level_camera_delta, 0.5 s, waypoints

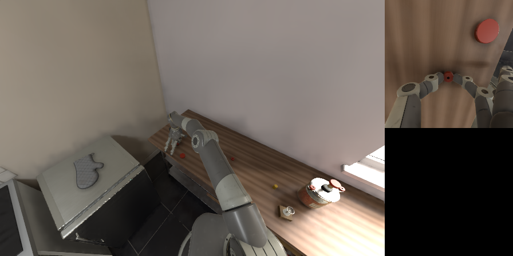R -129 858 699, 0 100 0, -53 0 -85, 20, tips 0 -24 175, 30 117 164, 0 19 177, -30 117 164. Base. Camera 883, 0 69 72, 100 0 0

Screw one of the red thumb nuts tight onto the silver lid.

R538458471500500500485t500510497i500487508m500485495r500485510 B500500500
